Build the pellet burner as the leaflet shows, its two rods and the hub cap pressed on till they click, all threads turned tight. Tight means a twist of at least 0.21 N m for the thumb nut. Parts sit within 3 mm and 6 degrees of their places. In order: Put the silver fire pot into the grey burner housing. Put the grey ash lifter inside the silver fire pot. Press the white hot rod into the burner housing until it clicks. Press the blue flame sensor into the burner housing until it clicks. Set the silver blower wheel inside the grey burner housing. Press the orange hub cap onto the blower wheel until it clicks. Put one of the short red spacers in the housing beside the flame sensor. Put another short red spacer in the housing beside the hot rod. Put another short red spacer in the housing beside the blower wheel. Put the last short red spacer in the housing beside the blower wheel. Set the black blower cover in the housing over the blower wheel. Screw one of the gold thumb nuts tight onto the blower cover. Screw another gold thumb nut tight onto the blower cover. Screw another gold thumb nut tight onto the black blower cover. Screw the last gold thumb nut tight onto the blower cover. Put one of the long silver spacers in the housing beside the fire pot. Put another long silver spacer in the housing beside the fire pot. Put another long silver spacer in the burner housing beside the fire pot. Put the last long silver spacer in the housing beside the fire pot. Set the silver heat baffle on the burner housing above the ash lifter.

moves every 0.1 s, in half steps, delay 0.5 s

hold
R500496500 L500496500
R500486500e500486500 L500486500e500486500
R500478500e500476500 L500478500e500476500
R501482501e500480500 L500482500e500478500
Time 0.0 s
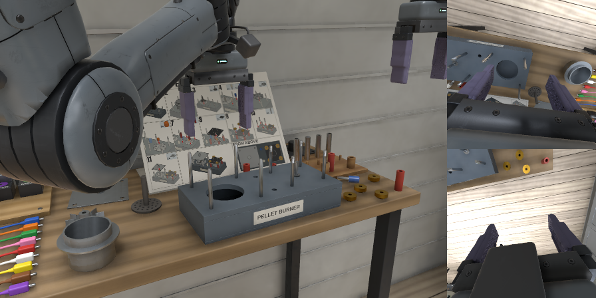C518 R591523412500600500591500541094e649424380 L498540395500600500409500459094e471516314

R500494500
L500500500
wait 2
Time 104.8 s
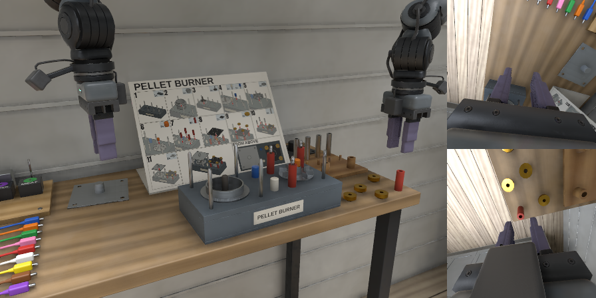C518 R605568445500600500466500594032e658445446 L447550395500600500449500586036e392444360

R497518497
R497538497
R499548499
R500548500
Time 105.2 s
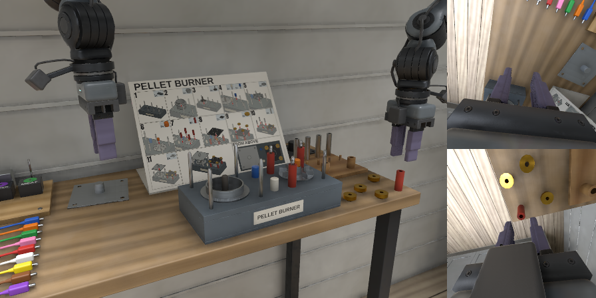C518 R606573445500600500466500594032e658446447 L446550395500600500449500586036e392444360

R500542500
R499530499
R499516499
hold
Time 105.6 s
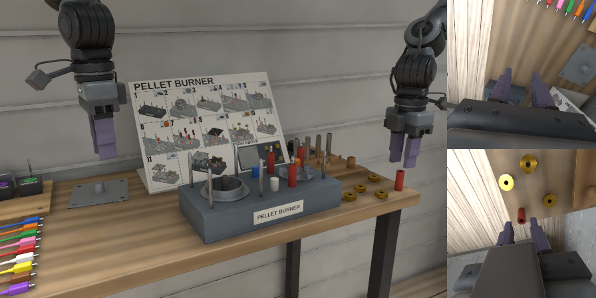C518 R606577445500600500466500594032e656449449 L446550395500600500449500586036e392444360

hold
R500498500500500500477
hold
R500500500
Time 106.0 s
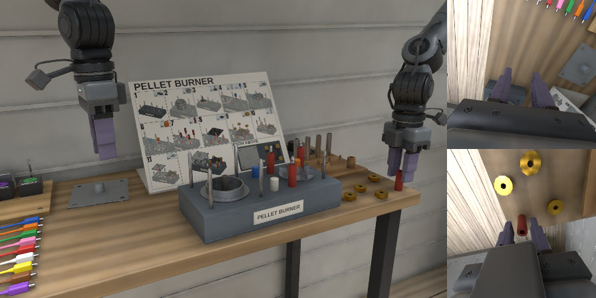C518 R605586444500600500465500594032e651455452 L446550395500600500449500586036e392444360

hold
hold
hold
hold
hold
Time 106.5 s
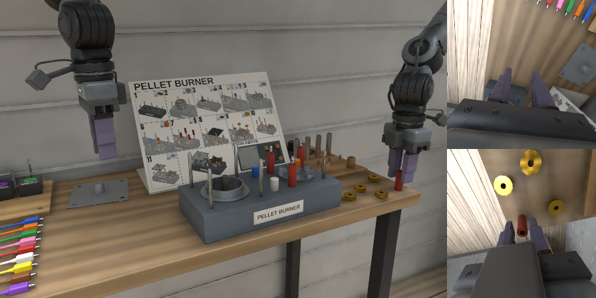C518 R605587445500600500466500594022e651455452 L446550395500600500449500586036e392444360

R493478498
R482456495
R456444489
R430440481
R416440478
R414440476
R416440475
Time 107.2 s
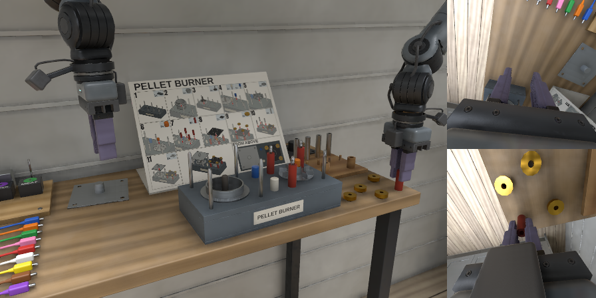C518 R605585444500600500466500594017e652454451 L446550395500600500449500586036e392444360

R413440475
R413440475
R414442476
R414446476e365506570
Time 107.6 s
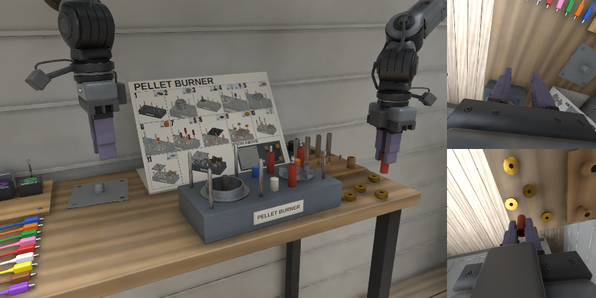C518 R591572441500600500466500594017e650453454 L446550395500600500449500586036e392444360

R417456476e351484569
R445486486e390480543
R476516492e450498514
R494520497e489508500
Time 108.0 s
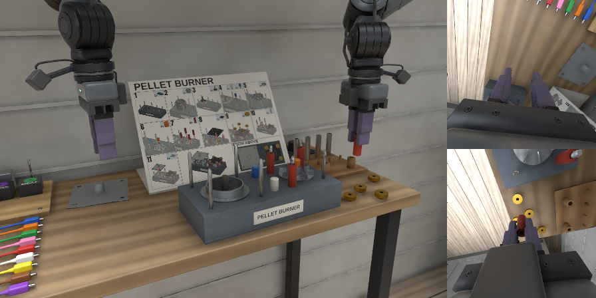C518 R572558435500600500465500594017e635459465 L446550395500600500449500586036e392444360

R499508499e499504499
hold
hold
R500500500
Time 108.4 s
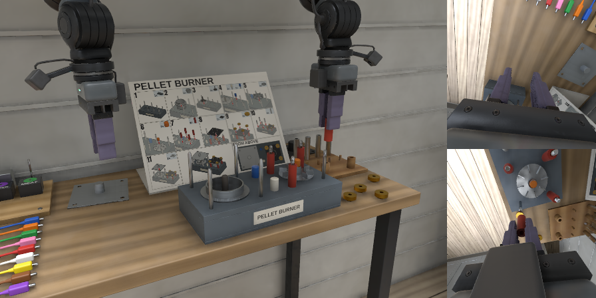C518 R556550431500600500465500594017e607457478 L446550396500600500449500586036e392444360

R500504500
R499510501
R499512501
R499510499
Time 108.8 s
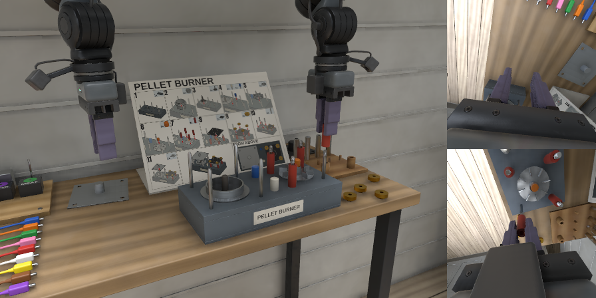C518 R555552430500600500465500594017e605458478 L446550395500600500449500586036e392444360

R501510499
R500512500
R501512501
R500510500
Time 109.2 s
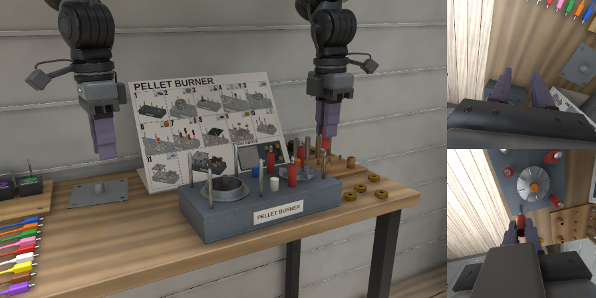C518 R555554431500600500466500594017e606459478 L446550395500600500449500586036e392444360

R500510500
R500512500
R500512500
R500508500
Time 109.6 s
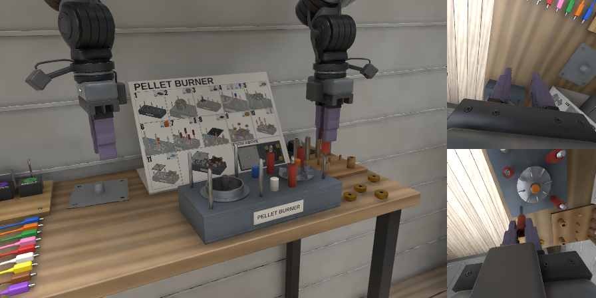C518 R555556430500600500465500594017e606460477 L446550395500600500449500586036e392444360

hold
hold
R500502500
R500518500
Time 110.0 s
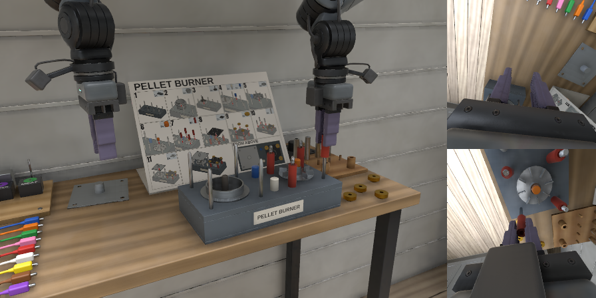C518 R555559430500600500465500594017e606462477 L446550395500600500449500586036e392444360

R499536499
R499544499
R500544500501500499500
R500536500
R500524500500500500515
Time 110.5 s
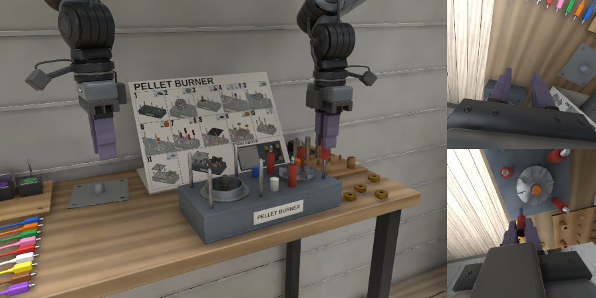C518 R555560430500600500466500594017e607463476 L446550395500600500449500586036e392444360

R500510500
hold
hold
hold
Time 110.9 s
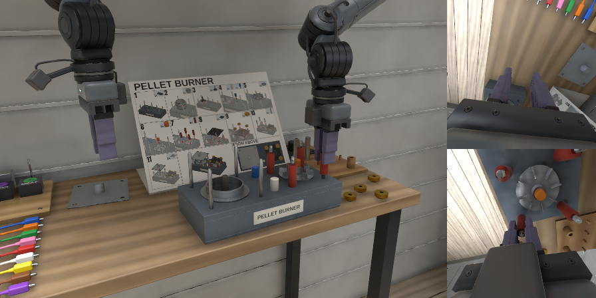C518 R555570430501600500466500594017e607467474 L446550395500600500449500586036e392444360

hold
R500478500e497484508
R500454503e497472514
R500438514e505462517
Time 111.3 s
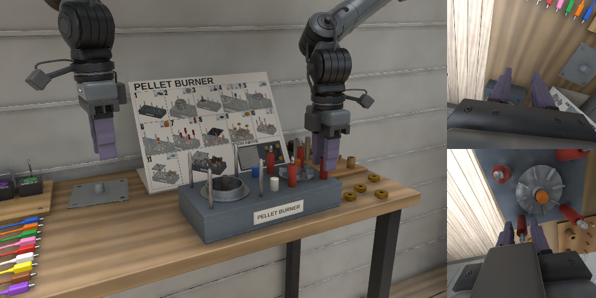C518 R555572430501600500465500594032e607469474 L446550395500600500449500586036e392444360

R501436530500502500524
R501458562
R502486589500502500500
R503502602500504500500
R501508603
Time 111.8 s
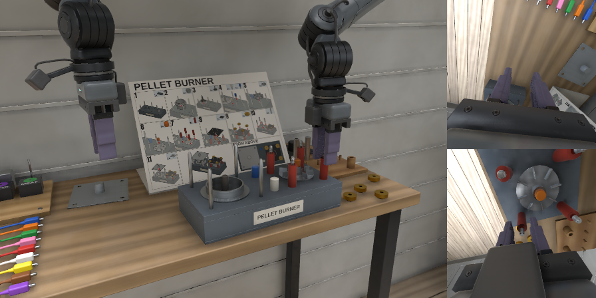C518 R555567430500600500465500594032e606466475 L446550395500600500449500586036e392444360

R501514603500502500500e514478500
R500518602500502500500e507480504
R501518603500502500500
R503518602500504500500
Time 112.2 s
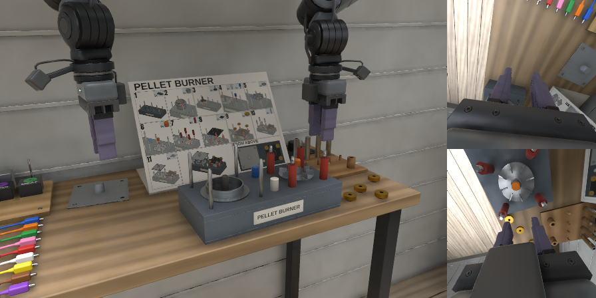C518 R555558443500600501467500594044e613457477 L446550395500600500449500586036e392444360

R501518600
R501518600501502501500
R501518600501502501500
R501518600500504500500e463502510
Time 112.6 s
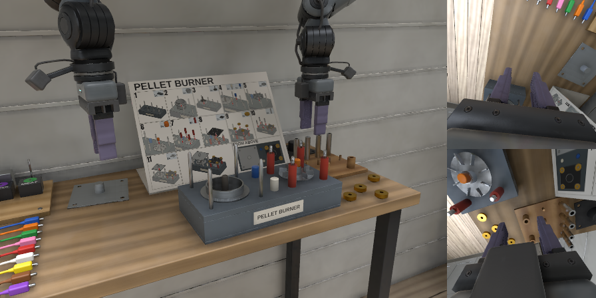C518 R555560466500600500469500595056e617452477 L446550395500600500449500586036e392444360

R501520600e453504511
R503520602501502499500e450510508
R503522596503504500500e442518508
R500524588
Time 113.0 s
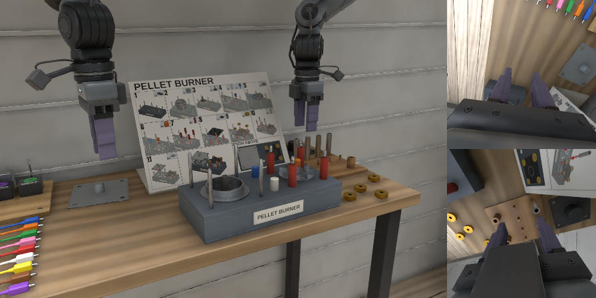C518 R556565489500600500471500596056e615452478 L446550395500600500449500586036e392444360

R501532557
R502538523
R503524503
hold
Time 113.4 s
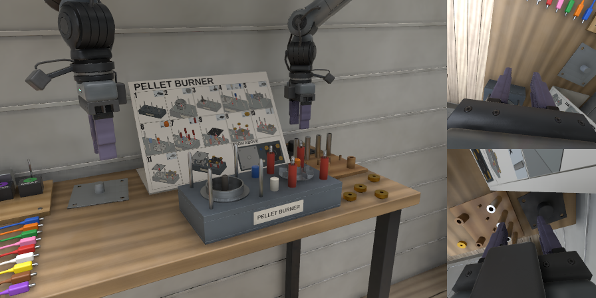C518 R556569511500600499473501596056e605454480 L446550396500600500449500586036e392444360

R500500503
hold
hold
R499518501500494500500
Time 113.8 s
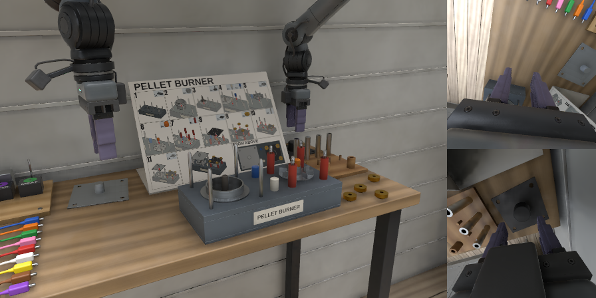C518 R556576524500600500474500597056e594459480 L446550395500600500449500586036e392443360

R497538503500488500500
R497552500
R500552500
R501544499
